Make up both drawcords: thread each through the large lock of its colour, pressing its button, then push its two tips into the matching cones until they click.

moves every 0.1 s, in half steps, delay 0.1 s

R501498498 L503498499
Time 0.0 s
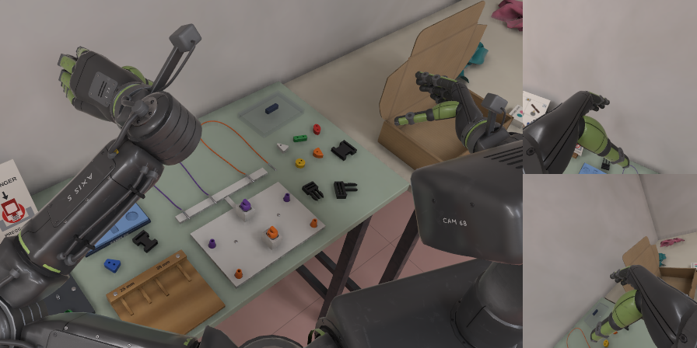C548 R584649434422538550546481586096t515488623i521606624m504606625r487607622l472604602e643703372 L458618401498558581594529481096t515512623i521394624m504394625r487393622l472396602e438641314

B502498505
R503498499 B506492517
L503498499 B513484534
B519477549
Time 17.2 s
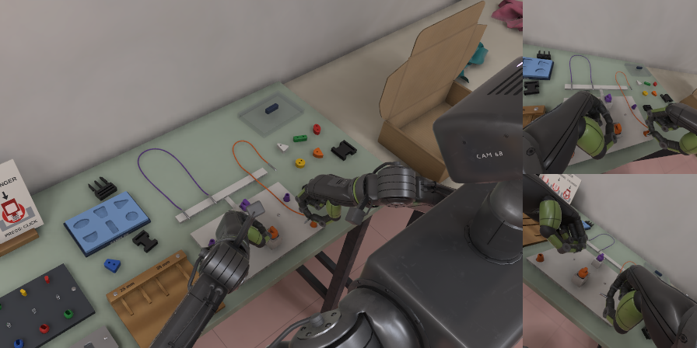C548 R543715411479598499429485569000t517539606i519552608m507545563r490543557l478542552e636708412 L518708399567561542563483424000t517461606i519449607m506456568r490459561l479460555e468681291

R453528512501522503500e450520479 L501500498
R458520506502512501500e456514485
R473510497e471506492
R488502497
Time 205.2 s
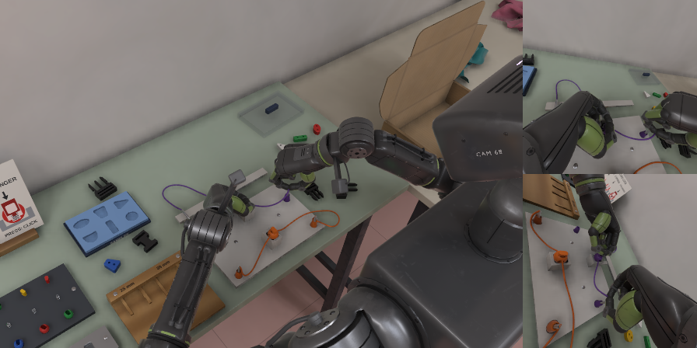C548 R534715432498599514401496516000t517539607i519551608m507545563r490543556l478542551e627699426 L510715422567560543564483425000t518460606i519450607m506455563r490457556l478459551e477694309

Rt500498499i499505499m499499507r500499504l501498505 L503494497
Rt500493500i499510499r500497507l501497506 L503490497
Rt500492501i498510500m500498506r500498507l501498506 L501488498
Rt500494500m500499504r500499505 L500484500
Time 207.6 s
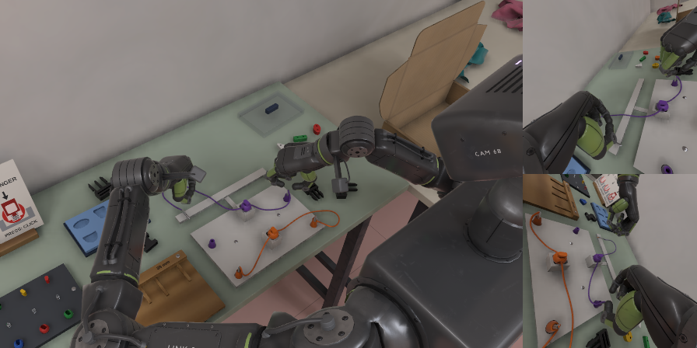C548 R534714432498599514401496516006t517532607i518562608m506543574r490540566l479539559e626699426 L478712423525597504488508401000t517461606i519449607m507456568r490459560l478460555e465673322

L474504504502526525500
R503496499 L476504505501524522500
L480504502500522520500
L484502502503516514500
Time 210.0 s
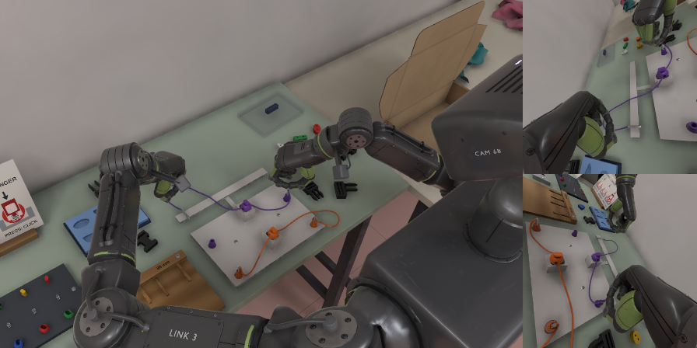C548 R534717434496600500401496515000t518540606i520551608m506543571r490540563l479539557e628698426 L470714424505600502463503407000t518461606i519449607m507456568r490459560l478460555e465670328

Rr500501498
Rl500500499
R503502499
R503506499
R500510500
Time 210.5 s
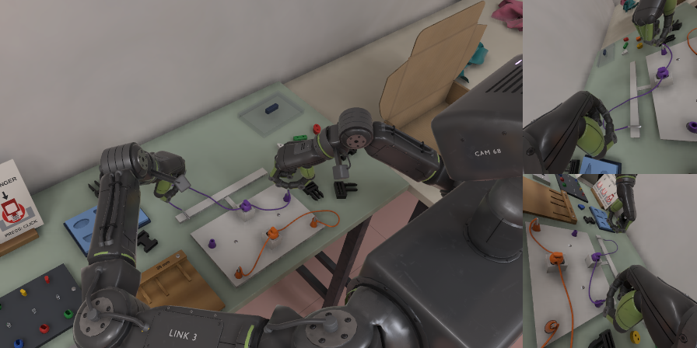C548 R534717434496600500401496515000t517540606i520551608m506543569r490541561l479540555e629699426 L470714424505600502463503407000t518461606i519449607m507456568r490459560l478460555e465670328

R500510500
R501508498
R501506498
R501508498t501506497i501493496
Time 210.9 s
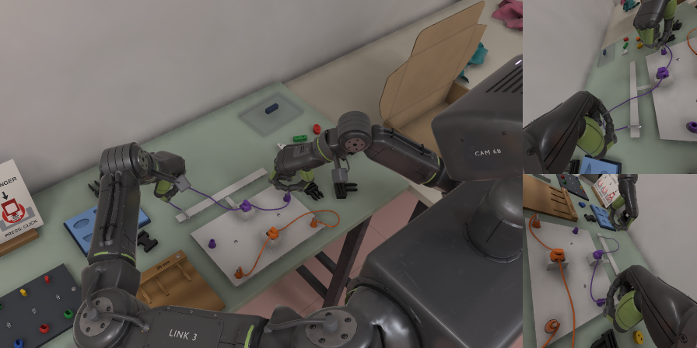C548 R534719434496600500401496515000t517540606i520551608m506543569r490541561l479540555e629699426 L470714424505600502463503407000t518461606i519449607m507456568r490459560l478460555e465670328

R503512499t502514492i503486491 L501498498
R503514499t504521485i505480484m500501498r500501498l500501498
R503518499t504522485i505480484m500500497r500500497
R503522499m500500497r500500497l500501498
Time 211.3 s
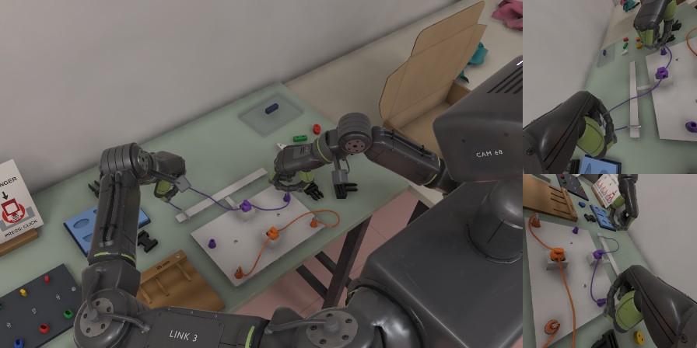C548 R534720434496600501401496515000t517540605i519550607m506544568r490541560l478540555e629699425 L470714424505600502463504407000t518461606i519449607m507456568r490459560l478460555e465670328

R503524499m500500497r499501498l500501498
R503530499r499501498
R503532499m500501498
R500500500500500500500r500501499l500500499
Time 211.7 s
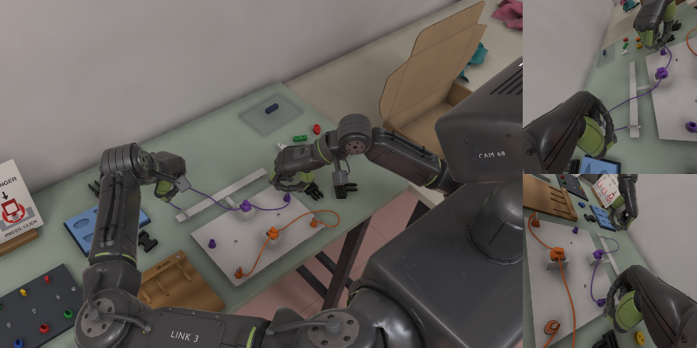C548 R533720434495600501401495515000t517540605i520550606m507544564r490542557l478542552e629699425 L470714424505600502463504407000t518461606i519449607m507456568r490459560l478460555e465670328

R502500501499500497500i505480486m500501499
R500502500i505480485r500501499
Rt504522484i505480484
hold
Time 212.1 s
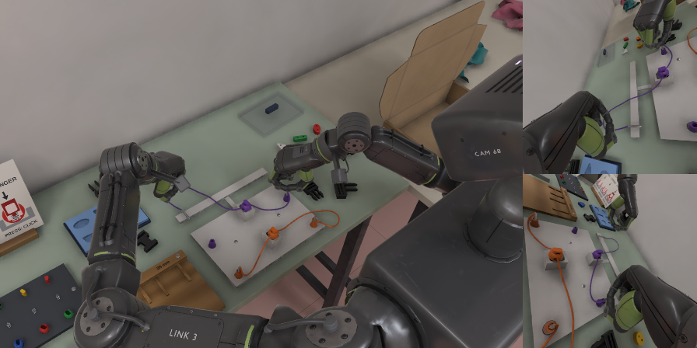C548 R533720434496600500401496515000t517540606i519550607m507545563r490543556l478542551e629699425 L470714424505600502463503407000t518461606i519449607m507456568r490459560l478460555e465670328

Ri505480483
hold
L500500500
R503498499 L498528504500498500500t500499500i500500499m500500501r500500501l501500501
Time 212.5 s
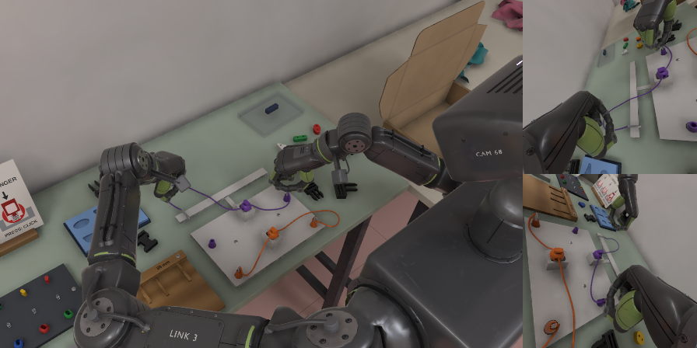C548 R533720434496600501401495515000t517540606i520550607m507545563r490543556l478542551e629699425 L470714424505600502463503407000t518461606i519449607m507456568r490459560l478460555e465670328

R503494497499500497500 L498564510500494500500t500504501i499494501m500500502r500500502l501500502
R501484498 L498568510t500508501i499489501l500500503
R501474498 L499548506500498500500i499490501m500500502r500500502l500500503
R501464498 L501522503t500505500i499494500m500500502r500500502
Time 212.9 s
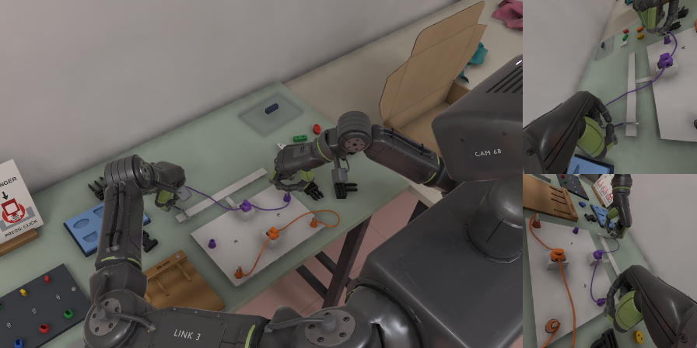C548 R534718434497600500401497515000t517541606i520550607m507545563r490543556l478542551e628698427 L469726426505600501465503406003t518466606i518441608m507456570r490459562l478460557e468675330

R503458497 Lm500500504r500500502
R502458496 Lr500500502l500500501
R501466498t503518488i503485488m500501498r500501499l500501499
R501478498t503513491i503489491m500501497r500501498l500501498 L500498500r500501501
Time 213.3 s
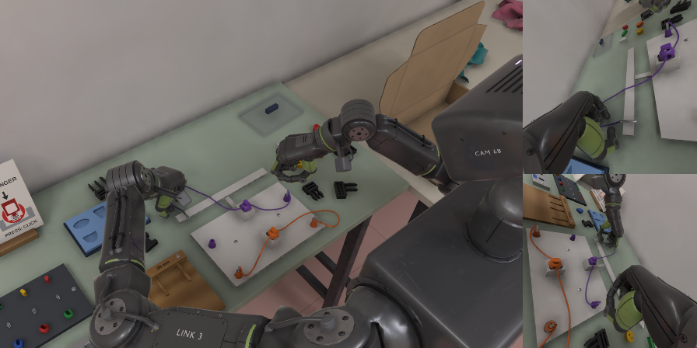C548 R534710434497600500401497516000t517541606i520550607m507545563r490543556l478542551e626696429 L469728426505600502466503406007t518469606i518437608m507456574r490459565l478460559e469676330

R501490498t502509494i502493494r500501498 Lr500501501l501501501
Rt501505496i501496497m500501498r500501498l500501498
Rt501500499i501501500
Rm500499502r500500501l501499502
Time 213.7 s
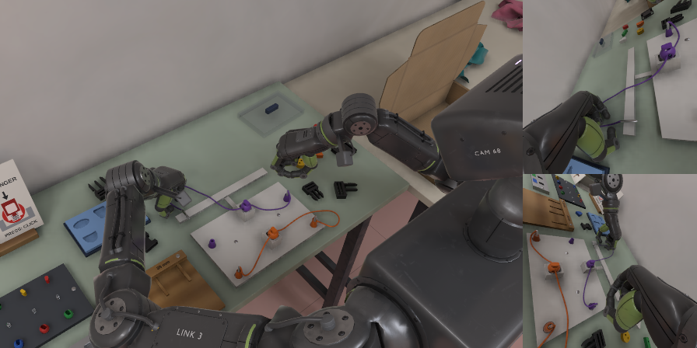C548 R534708434497600500401497515000t517540606i520550607m507547559r490544554l477543548e625696430 L469728426505600502466503406007t518469606i518437608m507456574r490460566l479461560e469676330

Rt500500499i500501500m500498505r500499504l501498504
Rm500498506r500498505l501498504
Rt500502499i500498499m500499505r500498504l501498504 L501502498
Rt502511494i502490494m500499504r500499503 L500504500
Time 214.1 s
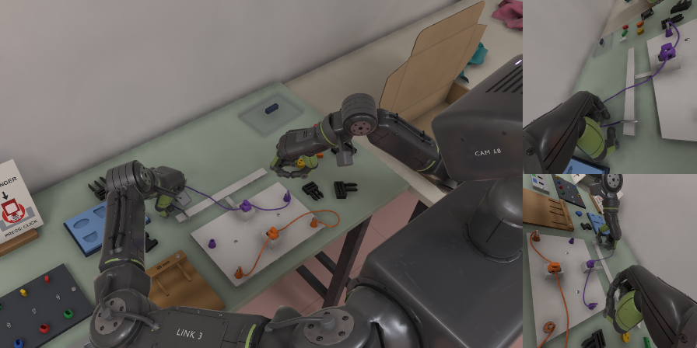C548 R534708434497600500401497515000t517539605i520552607m507544564r490543557l478541552e625696430 L469728426505600502466503406007t518469606i518437608m507456574r490460566l479461560e469676330

Rt503517489i503485488m500500501r499500500l501500500 L502506501
Rt502512492i503489492m500500497r500501497l500501498 L502506501
Rt502508495i502493495m500500497r500501497 L501498498
Rt501503498i501497498m500500497r500501497l500501498 Lt500500501
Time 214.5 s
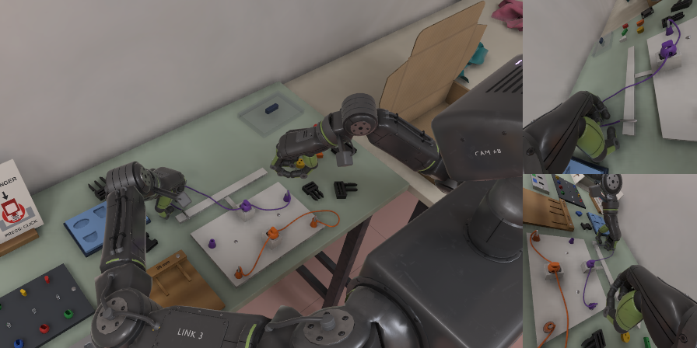C548 R534708434497600500401497515000t517540605i519551607m507544565r490542558l478541552e625696430 L469729427505600502466503406007t518469606i518437608m507456574r490460566l479461560e469676331

Rt501500500i501500500m500501497r500501498l500501498
Rm500501500r499500500l501500500 L503498499
Rm500500503r500499502l501499502
Rm500499504r500499503l501499503
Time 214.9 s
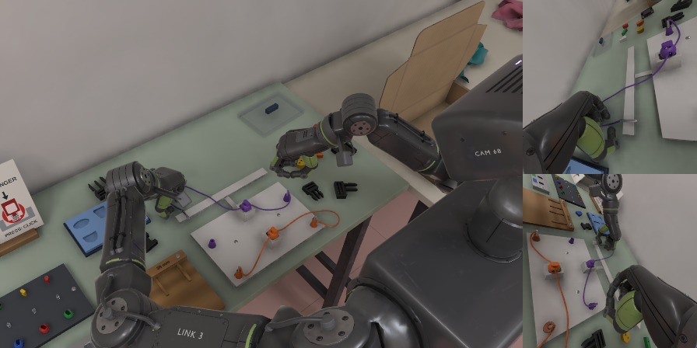C548 R534708434497600500401497515000t517540605i520552607m507545563r490543556l478542551e625696430 L469729427505600502466503406008t518469606i518437608m507456574r490460566l479461560e469676331

Rm500499503r500499503 Lt500499500i500501500
Rt500501500m500500502l500499502 Lt500495500i501505500
Ri500499500
Li501505500
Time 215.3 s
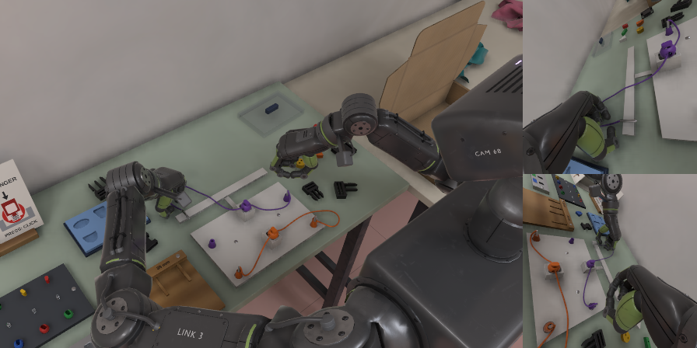C548 R534708434497600500401497515000t517539605i520552607m507544567r490541560l478540554e625696430 L469729427505600502466503406003t517466606i518440608m507456574r490460566l479461560e469676331

Rt501510494i501490494m500500501r500500501 Li500505500
Rt502512493i502489492m500500498r500501498l501501498 Lt500499500i500505500
Rt501507497i501494496m500500497 Lt500504500i500505500
Rt501501499i501499499r500501497l500501498 Lt500501499i500501499
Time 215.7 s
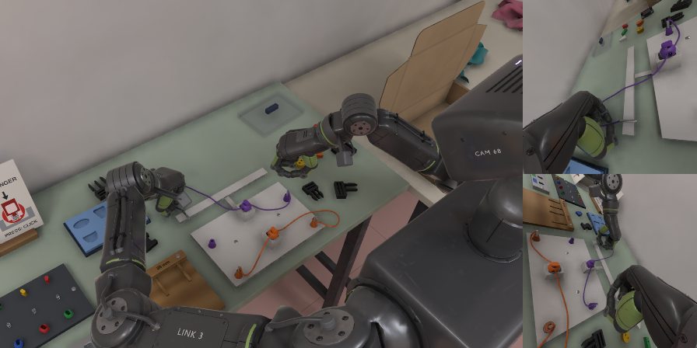C548 R534708434497600500401497515000t517541605i520550607m507544566r490542559l479541553e625696430 L469729427505600502466503406000t517464606i519446608m507456574r490460566l479461560e469676331

Rt501499500i500501500m500501497r500501498l500501498 Lt501497498i501503498m500500499r500500499l500499498
Rt500499500m500501500r500500499l500501500 L501500498t501493497i501505497m500500497r500500497l500500497
Rm500500502r500499502l501499502 Lt501493497i501505497l501500497
Rt500501500m500499503 Lt499498502i500502501m499500502r500500502l500500501
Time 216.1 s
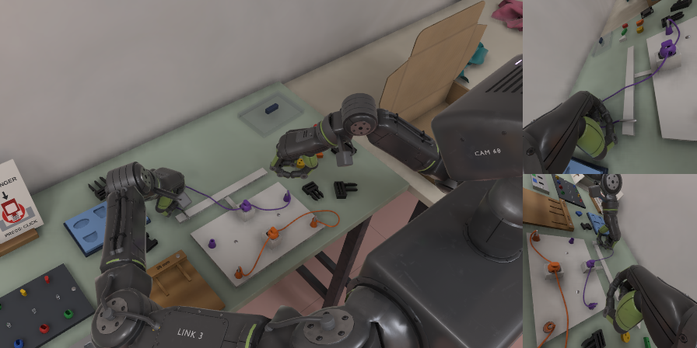C548 R534708434497600500401497515000t517539605i520552607m507545564r490542557l478542552e625696430 L469729427505600502466503406000t518462604i520449606m507456572r490460564l479461558e469676331

Rm500499503r500499502 Lt500501501i500500501
Ri500499500r500500501l500500501 Lt500497499i501503499m499500500r500499500l500500501
Rr500500501 Lt500494497i501506496m500500497r500500497l501500497
Ri500498499 Lr500500497l501500497
Rt501503499i500496498 Lm501500497r500500497
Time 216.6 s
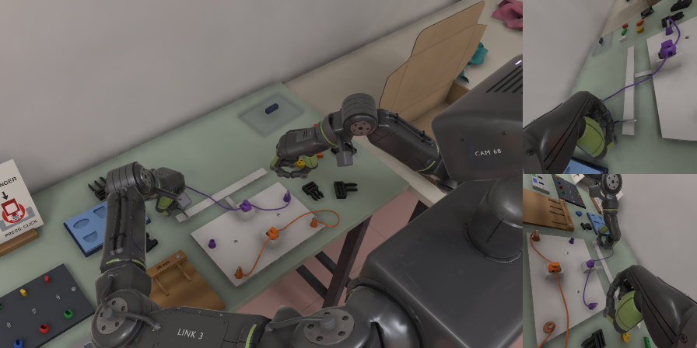C548 R534708434497600500401497515000t517540605i520552608m507544568r490542560l478540554e625696430 L469729427505600502466503406000t518462605i520449607m506456572r490459564l479461558e469676331

Rt501504498m500500497r500501498l500501498 L501494498m500500497r500500497l500500498
Rt500502500i500499500m500501498 L501486498t500494497m500500497l500500498
Rm500500499r500500499l501500500 L501472498m500500497r500500497l500499498
Ri500499499m500500501r500499501 L501456498m500500497l500499498
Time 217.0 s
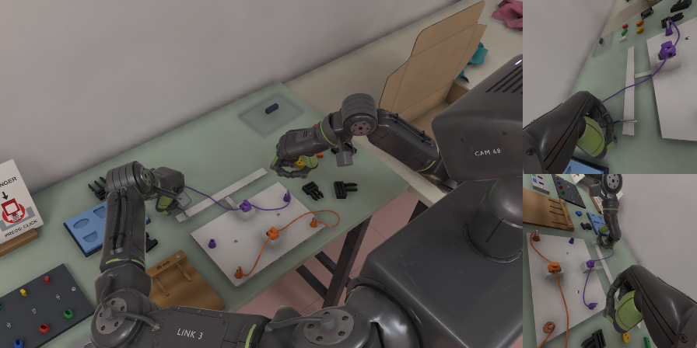C548 R534708434497600500401497515000t517540605i519551608m507544566r490542559l478541553e625696430 L469728427505600502465503406000t518461606i519449607m506456568r490460560l479461555e469676331

Rt501501499m500500502 L501442498m500500497r500499497l500499498
Rr500500501l500500501 L501430498m500500497l500499498
L501428498m500499498
L501434498m500499498r499499499l500499499
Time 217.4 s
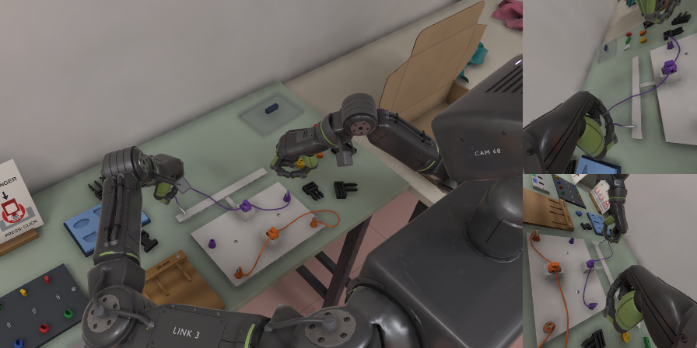C548 R534708434497600500401497515000t517540605i519552607m507544567r490542560l479541554e625696430 L469714427505600502466503406000t518461606i519449607m506456564r491459557l478459552e466670330

L501448498
L501462498r499499499
L501480498r500499499
L501490498
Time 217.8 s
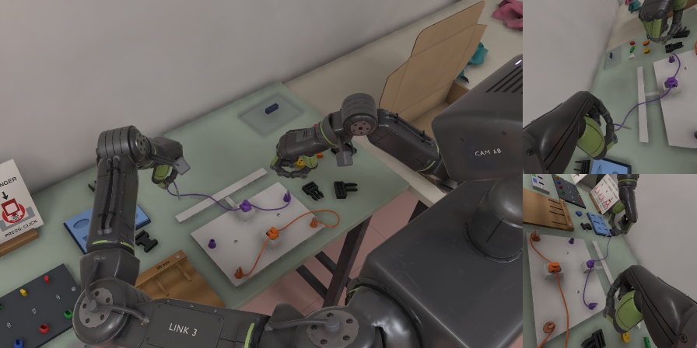C548 R534708434497600500401497515000t517540605i519552607m507544567r490542560l478541554e625696430 L469705427505600502466503406000t518461606i519449607m506455563r490458556l478458551e465667330

hold
hold
hold
hold
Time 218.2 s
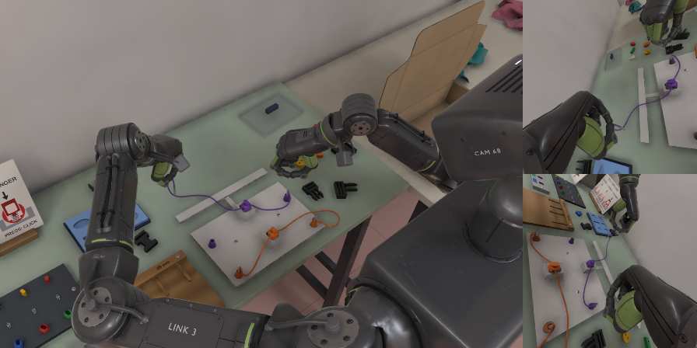C548 R534708434497600500401497515000t517540605i519552607m507544567r490542560l478541554e625696430 L469704427505600502466503406000t518461606i519449607m506455562r490457556l478458551e464667330

hold
hold
hold
Rt500502500
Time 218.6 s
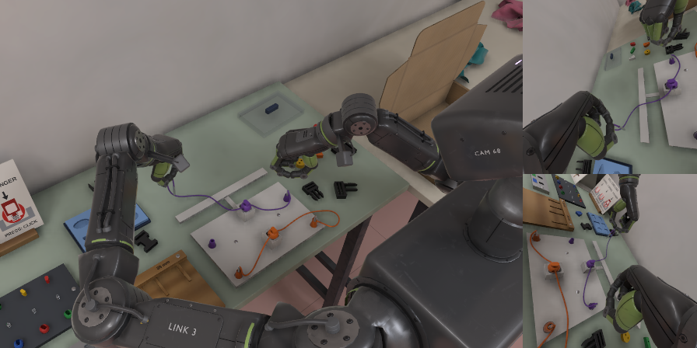C548 R534708434497600500401497515000t517540605i519552607m507544567r490542560l478541554e625696430 L469704426505600502466503406000t518461606i519449607m506455562r490457556l478458551e464667330

hold
hold
hold
L513498484500496500500
L524498469500490500500
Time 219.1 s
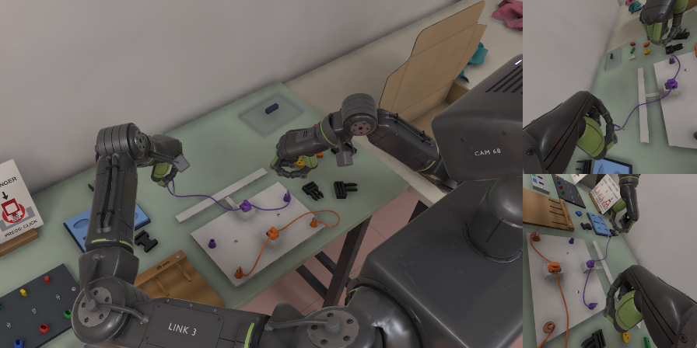C548 R534708434497600500401497515000t517540606i519552607m507544568r490542560l478541554e625696430 L469704426505600502466503406000t518461606i519449607m506455562r490457556l478458551e464667329

L534498458500486500500e486500452
L539496451501484498500
L539498449499482497500
L539498449499482497500
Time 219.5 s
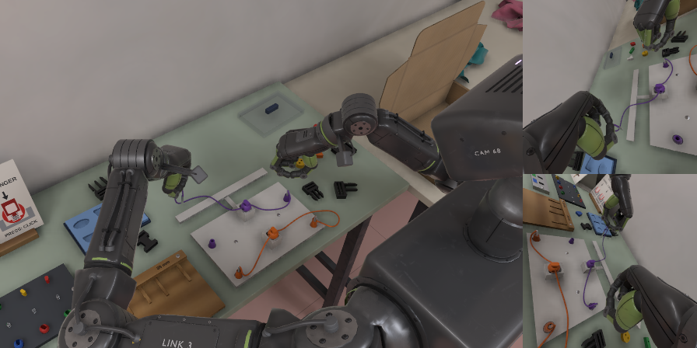C548 R534708434497600500401497515000t517540606i519552607m507544568r490542560l478541554e625696430 L476704418505600502475504403000t518461606i519449607m506455562r490457556l478458551e462667320

L541498450501482498500
L540496452501484498500
L537498455499486497500
L533498460498486499500
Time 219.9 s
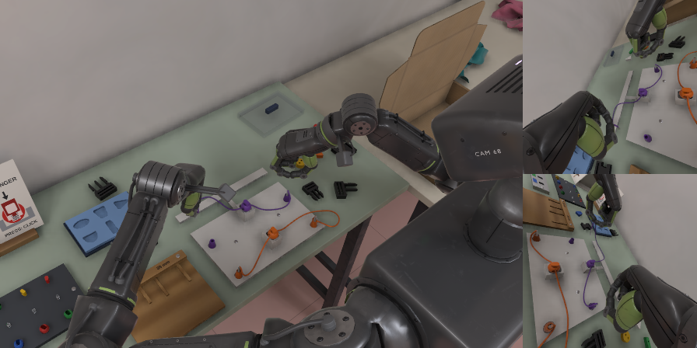C548 R534708434497600500401497515000t517540606i519552607m507544568r490542560l478541554e625696430 L485704408506600504488504401000t518461606i519449607m506455562r490457556l478458551e461668309

L524498469500488500500
L516498479
L509498489498498499500
L503498497
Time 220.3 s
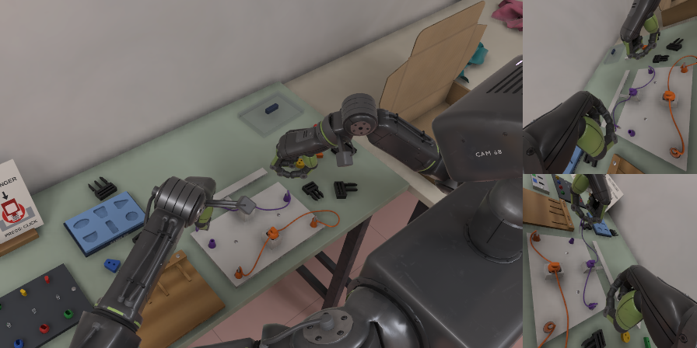C548 R534708434497600500401497515000t517540606i519552607m507544568r490542560l478541554e625696430 L490704401507600504496504400000t518461606i519449607m506455562r490457556l478458551e461669304

hold
hold
hold
Rt501501499
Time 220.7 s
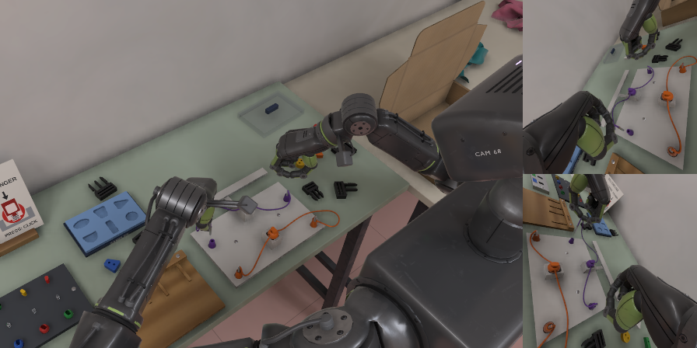C548 R534708434497600500401497515000t517540606i519552607m507544568r490542560l478541554e625696430 L490704400507600503497503400000t518461606i519449607m506455562r490457556l478458551e461669304

hold
hold
hold
L504504500
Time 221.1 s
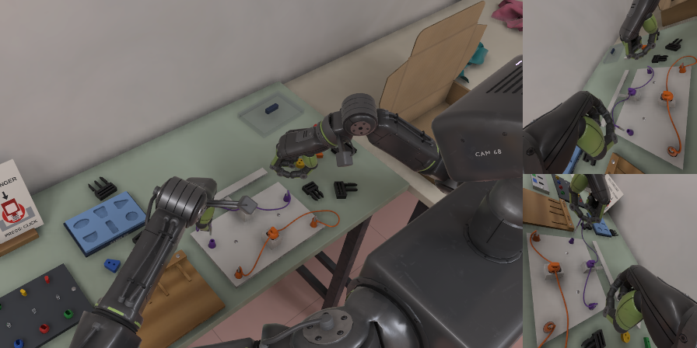C548 R534708434497600500401497515000t517540605i519552607m507544568r490542560l478541554e625696430 L490704400507600503497503400000t518461606i519449607m506455562r490457556l478458551e461669304

L504508500
L504510500
L506510501
L504510500
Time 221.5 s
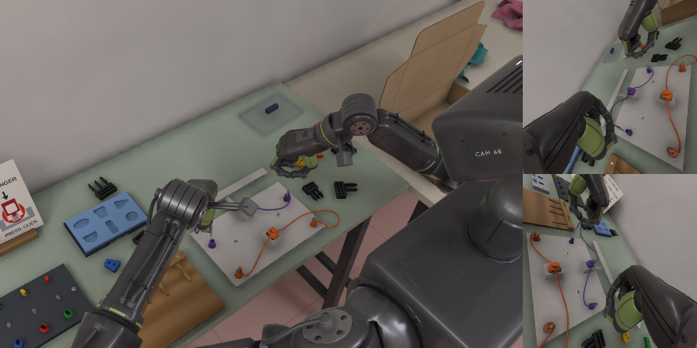C548 R534708434497600500401497515000t517540605i519552607m507544568r490542560l478541554e625696430 L491706401507600503497503400000t518461606i519449607m506455562r490457556l478458551e461670304

L503508499
L501508498
L503508499
L503512499
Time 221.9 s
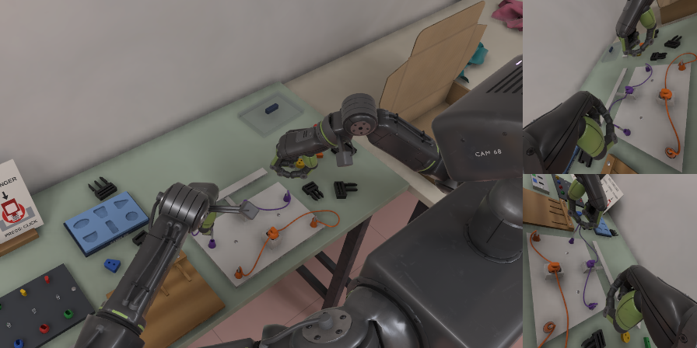C548 R534708434497600500401497515000t517540605i519552607m507544568r490542560l478541554e625696430 L491708401507600503497503400000t518461606i519449607m506455562r490457556l478458551e462671304

L503516499
L503518499
L500516500
L500508500
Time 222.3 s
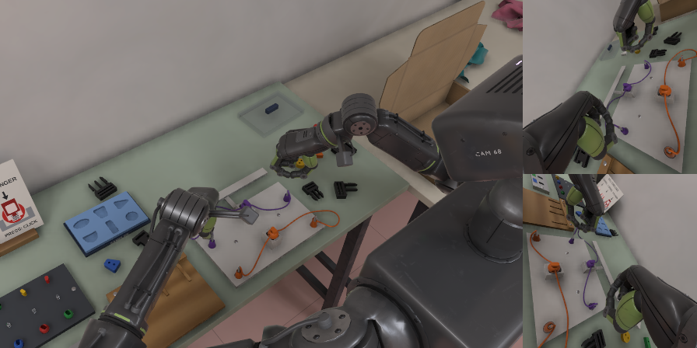C548 R534708434497600500401497515000t517540605i519552607m507544568r490542560l478541554e625696430 L491712401507600503496503400000t518461606i519449607m506455562r490457556l478458551e462672304

hold
L503498499
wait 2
Lt500497498i500502498m500500502r500501502l500501501
Lt500502500i500494500m500501507r500502506l500501503
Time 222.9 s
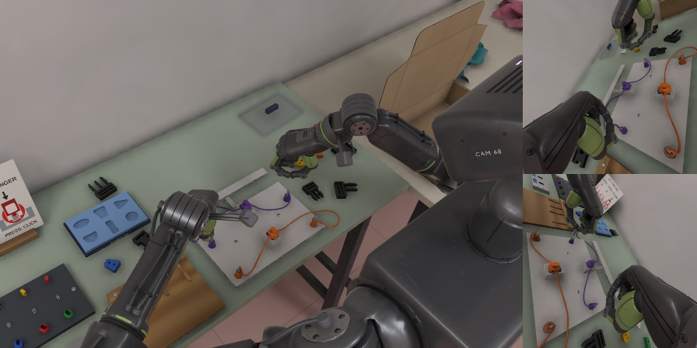C548 R534708434497600500401497515000t517540605i519552607m507544568r490542560l478541554e625696430 L491713401507600503496503400000t518461606i519449607m506455563r490458556l478459551e462673304

Lt500506501i499489501l501503506
Lt500508502i499490501m500501508l501502507
Lt500505501m500500506r500500502
Lr500500502l500500502
